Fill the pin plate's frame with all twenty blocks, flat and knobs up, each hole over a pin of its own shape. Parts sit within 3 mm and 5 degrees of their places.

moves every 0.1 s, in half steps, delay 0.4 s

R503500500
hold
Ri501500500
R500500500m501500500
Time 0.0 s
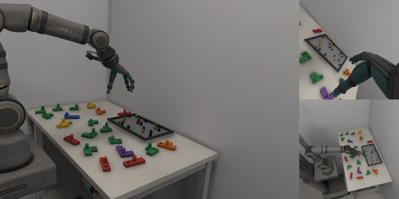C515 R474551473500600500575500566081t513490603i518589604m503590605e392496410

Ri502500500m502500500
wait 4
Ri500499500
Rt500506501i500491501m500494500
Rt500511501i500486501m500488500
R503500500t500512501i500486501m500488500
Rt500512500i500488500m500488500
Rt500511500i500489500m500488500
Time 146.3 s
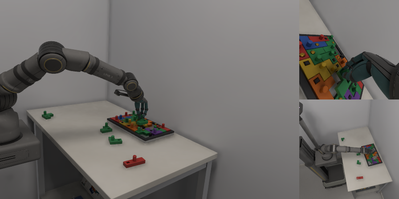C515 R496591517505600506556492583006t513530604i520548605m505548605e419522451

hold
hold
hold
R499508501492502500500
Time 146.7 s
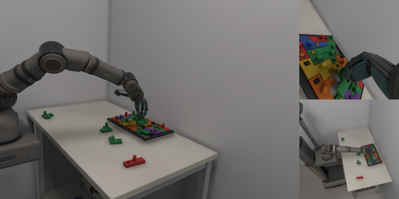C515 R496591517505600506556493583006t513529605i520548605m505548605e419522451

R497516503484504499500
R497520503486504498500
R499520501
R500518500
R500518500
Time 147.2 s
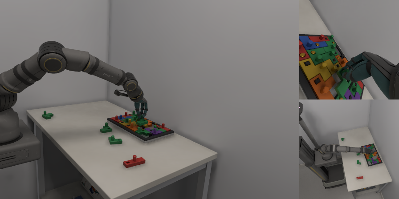C515 R496591517505600505556493583006t513529605i520548605m505548605e419522451

R500516500
R501518499
R501518499
R501518499
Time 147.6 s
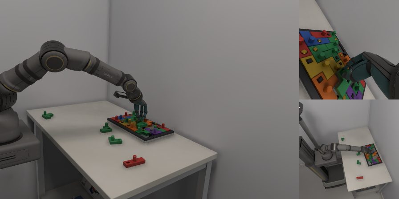C515 R496595517506600498557498582006t513529605i520548605m505548605e419522455

R500512500
R500506500
hold
hold
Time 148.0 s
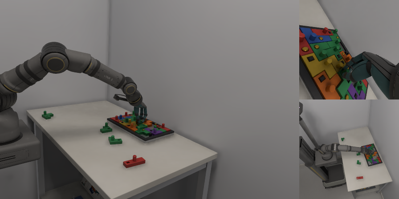C515 R496598517506600498557498582006t513529605i520548605m505548605e420523455

R500498500t500503499i500499500m500499500
Rt501500500i500501500m500499500
R500496500t500499500m500501500
Rt500498500i500502500m500502500
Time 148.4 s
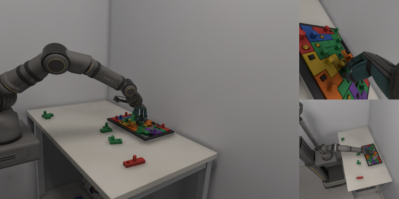C515 R496600517506600498557498582006t513529605i520548605m505548605e420523455

R500498500t500498500i500502500m500503500
Rt500497500i500503500m500503500
Rt500497500i500504500m500503500
hold
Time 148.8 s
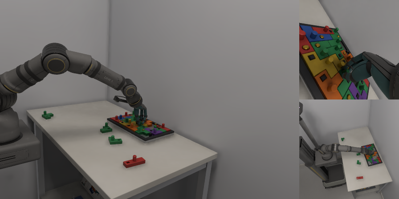C515 R496599517506600498557498582009t513528605i520549605m505549605e420523455

R500494500m500502500
R500472500t500497500i500504500m500504500
R497450500500504500500
R483446504501520501500
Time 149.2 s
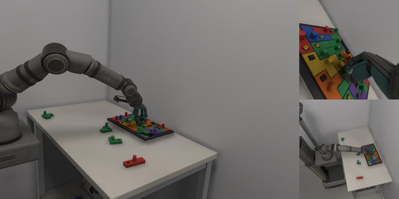C515 R496599517506600498557498582015t512525605i520553605m505553605e420523455

R462458506501538501500
R434478508504558501500
R414490506506570500500
R409496499507570498500
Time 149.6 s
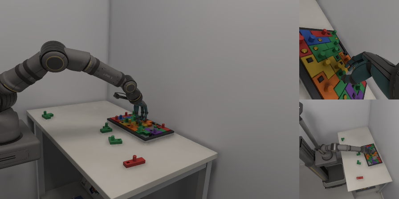C515 R496594517506600498558498581022t512522605i520557605m505556605e419522455

R413494494506564497500
R419494491506556497500
R420496490504550498500e406476544
R419500488503548497500e415482531
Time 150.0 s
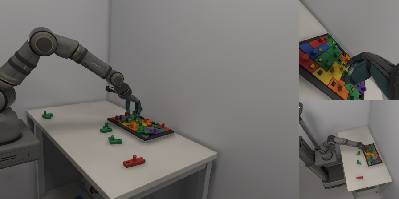C515 R484591519505600499582497558023t512522605i520557605m505557606e406510463

R417508487501546499500
R423520487500542497500
R434530486500536497500
R456534489500524497500
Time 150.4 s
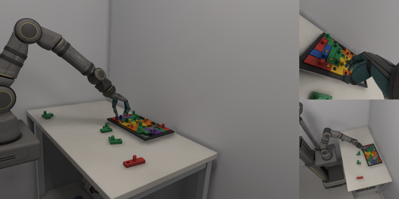C515 R470590517506600501596494528023t512522605i520557605m505557606e387502474

R476530494
R491520498
hold
hold
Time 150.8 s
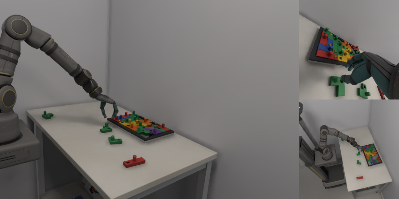C515 R457594515508600501600492504023t512522605i520557605m505557606e376501477

hold
hold
hold
hold
